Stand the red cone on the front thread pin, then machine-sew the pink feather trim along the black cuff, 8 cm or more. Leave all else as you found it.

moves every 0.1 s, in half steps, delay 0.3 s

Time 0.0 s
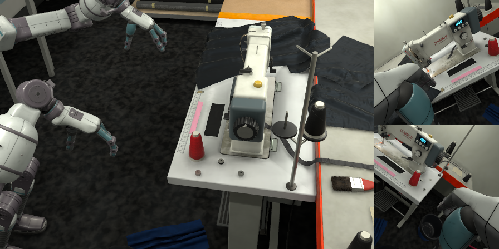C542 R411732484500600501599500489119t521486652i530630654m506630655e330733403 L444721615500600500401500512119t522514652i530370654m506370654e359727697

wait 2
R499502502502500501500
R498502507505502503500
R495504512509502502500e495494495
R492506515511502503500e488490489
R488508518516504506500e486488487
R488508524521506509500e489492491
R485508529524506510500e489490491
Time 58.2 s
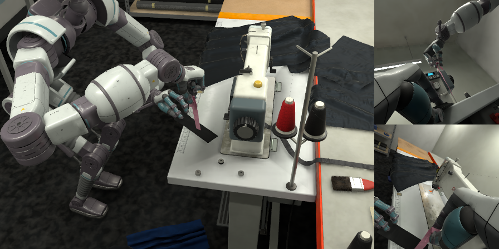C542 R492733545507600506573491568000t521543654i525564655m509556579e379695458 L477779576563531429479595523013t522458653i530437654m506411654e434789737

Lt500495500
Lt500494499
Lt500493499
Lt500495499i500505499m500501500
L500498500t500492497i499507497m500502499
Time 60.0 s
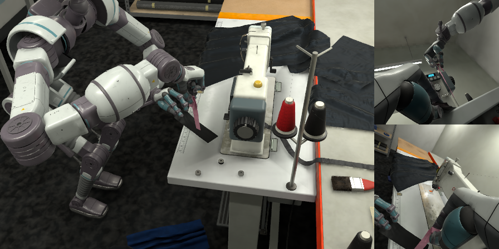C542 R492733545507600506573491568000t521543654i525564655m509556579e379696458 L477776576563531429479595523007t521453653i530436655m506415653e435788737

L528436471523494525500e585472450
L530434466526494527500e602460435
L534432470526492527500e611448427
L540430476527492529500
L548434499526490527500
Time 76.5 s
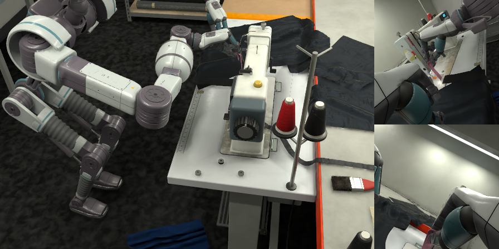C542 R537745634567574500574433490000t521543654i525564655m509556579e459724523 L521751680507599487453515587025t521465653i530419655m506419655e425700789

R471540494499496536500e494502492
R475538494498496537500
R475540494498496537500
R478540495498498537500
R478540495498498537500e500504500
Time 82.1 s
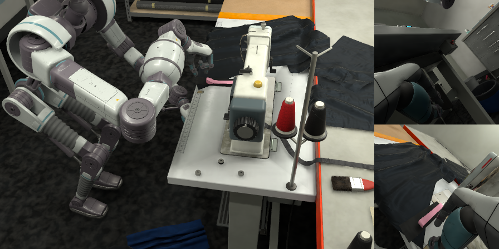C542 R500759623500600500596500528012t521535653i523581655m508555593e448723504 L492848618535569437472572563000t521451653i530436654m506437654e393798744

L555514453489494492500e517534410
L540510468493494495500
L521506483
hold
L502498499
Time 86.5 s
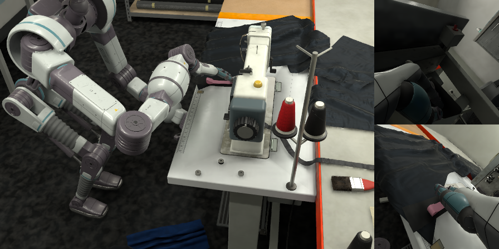C542 R506784622500600500592500540034t572628592i538677620m506687629e442734502 L512854585546556431475583550000t519455652i530441652m506437654e397815702

R505502496m500504494
R511502495m500503495 Lt500498499
R517502494m500503494
R521502492m499503494
R526502490m499503493
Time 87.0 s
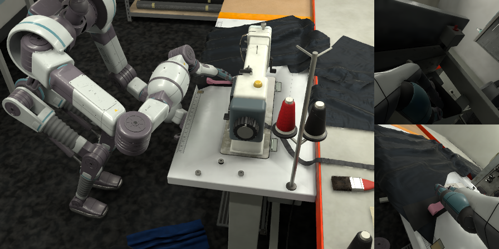C542 R506784622500600500592500540035t572628592i538677620m507689627e442735502 L512854585546556431475583550000t519455652i530441652m506437654e397815702

R528500489m499504492
R528498489m500503493
R528498489m500499502
R528500489
R527502487 Li502492503
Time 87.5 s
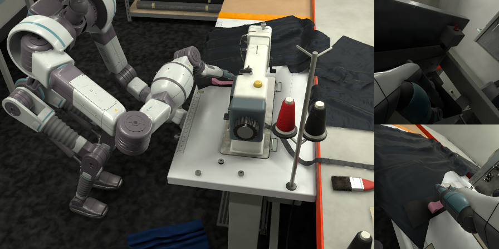C542 R511785620500600500592500540036t572628592i538677620m506691624e442735502 L512854585546556431474583550000t519455652i530442652m506437654e397815702

R522502490m500498503
R518502491
R513502494m501499502
R509502496m501498502
R505502497
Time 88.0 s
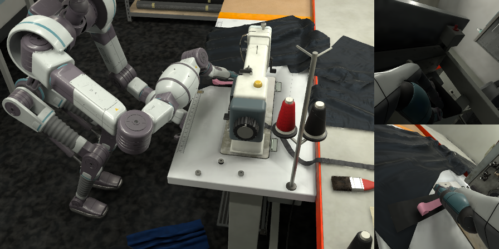C542 R519785617500600500592500540036t572628592i538677620m506691624e443734503 L512854585546556431474583550000t519455652i530441652m506437654e397815702

Rm500498503
hold
Rm499498503
Rm499498502
R499498498500500500500m499499500
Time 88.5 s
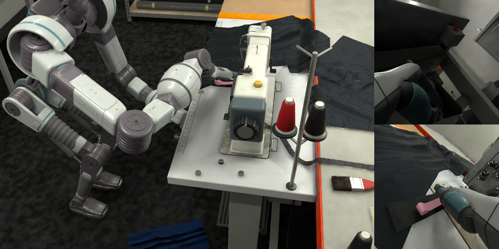C542 R522785616500600500592500540036t572628592i538677620m507691625e443734503 L512854585546556431474583550000t519455652i530441652m506437654e397815702

R497494499m499497502
R496490500499500503500
R489482505m500499501
R481478507m500501499
R469486508
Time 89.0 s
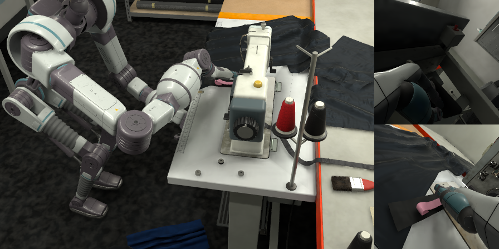C542 R522785616501600500592499540035t572628592i538677620m506689626e443734503 L512854585546556431474583550000t519455652i530441652m506437654e397815702

R463496507
R469502506
R479500503 Lt501497500i501493503
hold
R496500500
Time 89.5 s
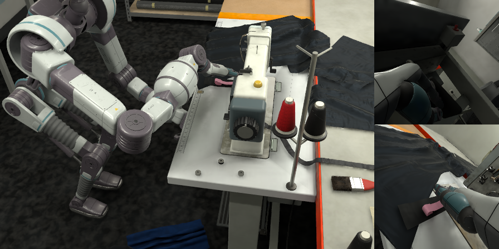C542 R516782618500600500592500540035t572628592i538677620m506689626e443734503 L512854585546556431474583550000t519455652i530441652m506437654e397815702

hold
hold
hold
R500504500 Li502492502
R500510500
R499510498 Lt501498499
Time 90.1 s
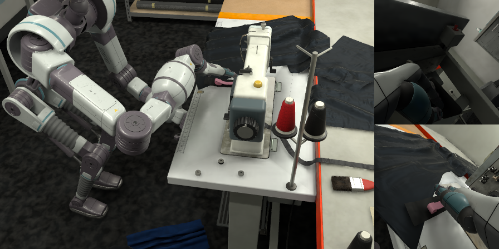C542 R513782619500600500592500540035t572628592i538677620m506689626e442735502 L512854585546556431474583550000t519455652i530442652m506437654e397815702

R499506498
R499502498
R497502499
R499502498
R499504498
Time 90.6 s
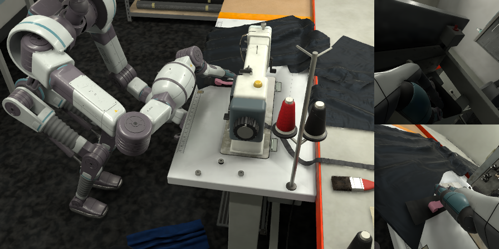C542 R513784619500600500592500540035t572628592i538677620m506689626e442736503 L512854585546556431474583550000t519455652i530442651m506437654e397815702

R504504498
R507504497m501500500
R512504497m501500501
R515502495
R519502493
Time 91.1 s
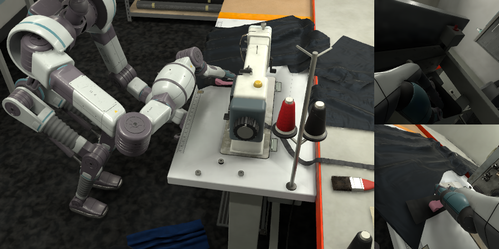C542 R514785619500600500592500540035t572628592i538677620m506690625e442736503 L512854585546556431474583550000t519455652i530442651m506437654e397815702

R519500493m500498503 Li502491503
R515502495
R515502495m499497503
R511502495m499497503
R507502497m499496503
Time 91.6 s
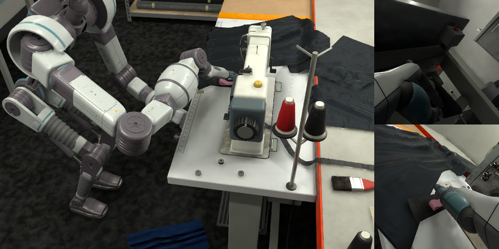C542 R518785618500600500592500540036t572628592i538677620m507692624e442736503 L512854585546556431474583550000t519455652i530442651m506437654e397815702

Rm499497503
Rm499497504
hold
Rm499496504
R499498498500500500500m499496504
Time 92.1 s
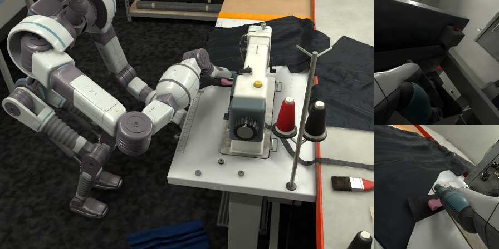C542 R520785617501600500591499540036t572628592i538677620m507690624e442736504 L512854585546556431474583550000t519455652i530442651m506437654e397815702

R499494498499500503500
R496486500m499497503
R493474499
R486462494499502503500m500500501
R469454477498504505500m501502498
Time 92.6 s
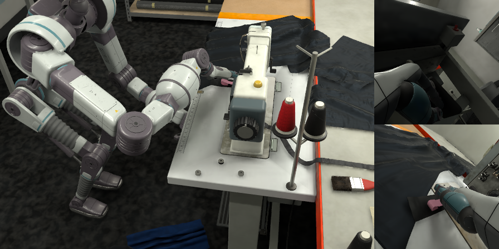C542 R520785617501600500591499540035t572628592i538677620m506689626e442736503 L512854585546556431474583550000t519455652i530442651m506437654e397815702

R453452463497504508500m501503497
R443454450497504508500e474464455
R437456444495504509500e470462452
R434458441496506511500e466464452
R435458443497506512500
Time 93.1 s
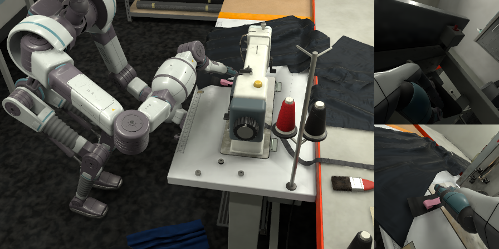C542 R515776613497600499592503538035t572628592i538677620m506688627e441731500 L512854585546556431475583550000t519455652i530442651m506437654e397815702

R435458443497506512500
R435458443494504512500
R438460445496504511500
R445464451496504511500
R460474464497504508500e474474475
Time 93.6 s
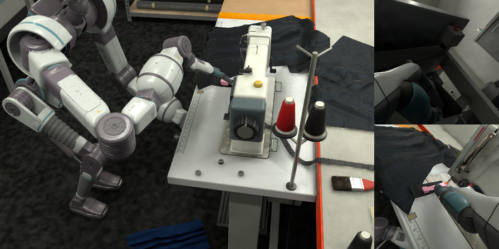C542 R496764597488599496593512533035t572628592i538677620m506690626e432723487 L512854585546556431475583550000t519455652i530442651m506437654e397815702

R475484476
R488492488
R494498496499500503500
hold
hold
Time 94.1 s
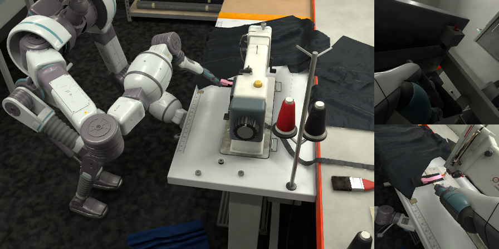C542 R486757588483598494593518531035t572628592i538677619m506690626e423717479 L512854585546556431475583550000t519455652i530442651m506437654e397815702

R499500498 L492498493
L494498501
L496500515
L498504528
L500508538502500499500
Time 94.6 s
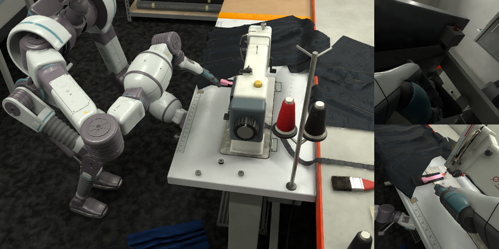C542 R485757588482598494593519531035t572628592i538677619m506690626e423717479 L512854586546556431475583550000t519455652i530442651m506437654e397815702

L502516541504496503500t500498500i501493503e493494523
L506532544507486510500t501495499i500498502m500501500e484496521
L510548544511478514500t501492498i500502500m500502499e476498514
L512554543515472517500t501492498i499505498e472500507
L510554540516470519500t501494499e475500503
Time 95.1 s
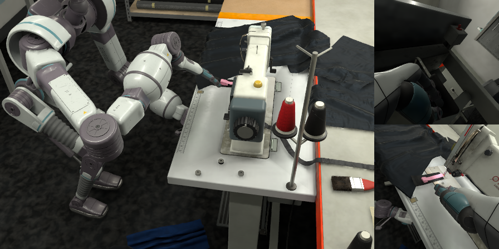C542 R485757588482598494593519531035t572628592i538677619m506690626e423717479 L513856595546557433473582551000t520453652i531435654m506437654e396814707

L510552535514470520500t500501501i499500500m500499500e480502501
L511552532513470518500m500499501e487502500
L509552533513468518500
L510552535516468519500i500501500
L512550534516470519500t501499500i500502500m500501500
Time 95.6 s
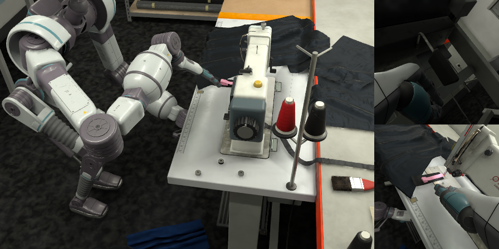C542 R485757588482598494593519531035t572628592i538677619m506690626e423717479 L517871606550572452448569550000t520450651i531435654m506437653e391814708

L513546532513474518500t501495499i500504499m500502499
L507536523511480513500t502494498i500505498
L505522515508486507500t501497499i500503498m500501499
L501512506t501501501i500500499m500499500
L501504502501498502500t501501501
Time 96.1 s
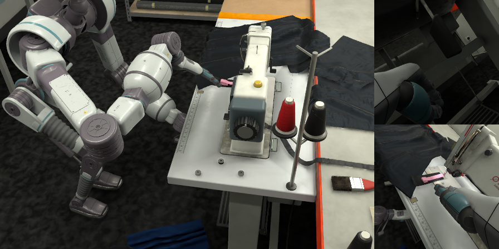C542 R485757588482598494593519531035t572628592i538677619m506690626e423717479 L519884615546585473426553541000t520450652i531436654m506437654e391814708

Li500501500
hold
Lt501496498i499504499m500502499
R500498500 L500502500t501493498i499505498
L500506500t501496499i499503499e512500512
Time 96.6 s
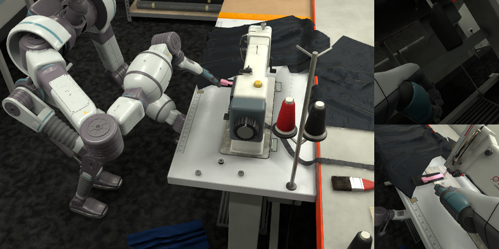C542 R485757588482598494593519531035t572628592i538677619m506690626e423717479 L520887617545586477423551539000t520451652i531435654m506436654e392814707

Re504504500 L500512500t501500500i500501500m500500501e522502523
Re506508499 L501516502e526506527
Re506510499 L499520498e523510525
Re508512498 L498524501e525514524
Re511514499 L500528500e525518524
R500498500e513518498 L500530500e525520524
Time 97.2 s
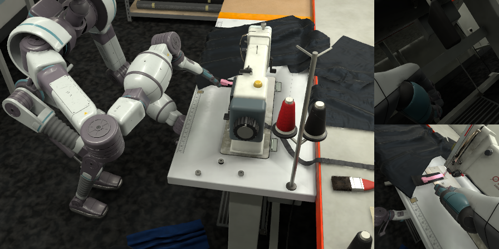C542 R485757588482598494593519531035t572628592i538677619m506690626e424718479 L520889617545586477423550539000t520451652i530436654m506437654e395815710

Re513518500 L500534500e526524521
Re515520499 L500538500t501498500e525528519
Re518522500 L500540500e525532519
Re518524500 L500542500e522534518
Re520524499 L501544502i499502500e521536516
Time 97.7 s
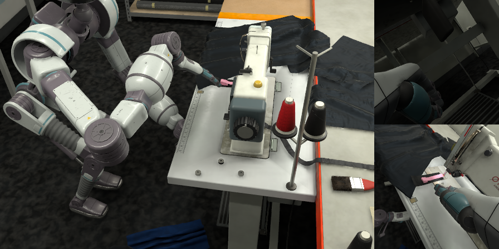C542 R485756588482598494593519531035t572628592i538677619m506690626e426722479 L519896617545586477423550539000t520451652i531436654m506437654e401820716

Re521524501 L500546500e520538515
Re521524501 L499548498m500500499e519540513
Re521524501 L502546499t501497500i500502499e519540513
Re523524502 L501548502e519540513
Re523524502 L500546500i500502499e517542512
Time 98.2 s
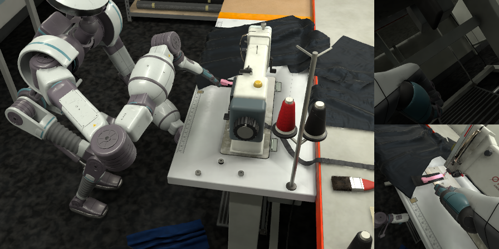C542 R485756588482598494593519531035t572628592i538677619m506690626e431728478 L519907617545586477423550539000t520450653i530436655m506437655e406829720

Re524524504 L502544499e517542512
R500500500e524524504 L502544499e517542512
Re524524504 L501544502e517542512
R500502500e524522504 L500542500e517542512
Re524522504 L502538499e518540514
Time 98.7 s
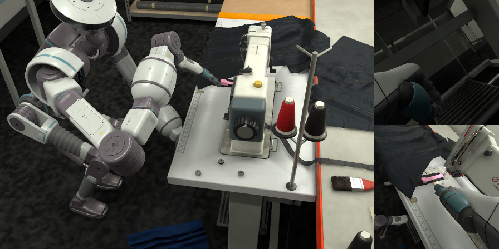C542 R485756588482598494593518531035t572628592i538677619m506690626e436734479 L519919617545586477423550539000t520450653i530436655m506437654e411840723

Re522522505 L502534499e518540514
Re520518506 L500532500e515536513
Re518514505 L500528500e511530510
R500500500e513512505 L502524499t501498499i500502499e512524506
R500502500e511510504 L502522499e509520505
